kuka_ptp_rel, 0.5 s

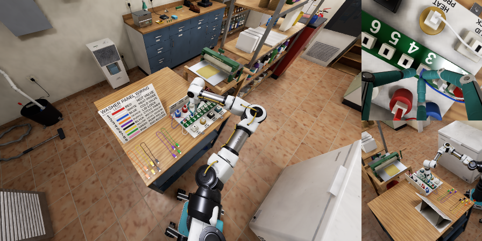R joints 70 121 -61 107 106 -86 -70, 282 -706 76, 2 1 -100, 50 86 2, 9, tips 0 -18 200, 7 4 198, -7 3 198. Torso joints 195. Base. Head -71 56. Camera 177 -76 902, 18 -53 -83, -95 -32 0

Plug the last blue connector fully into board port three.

PTP_REL {A1 -0.16, A2 -0.13, A3 0.92, A4 -0.59, A5 0.39, A6 -0.86, A7 -0.24}
GRIP(16.5)
SET_index({index_x 3.1, index_y 2.9, index_z 4.0})
SET_middle({middle_x -3.3, middle_y 3.4, middle_z 3.7})
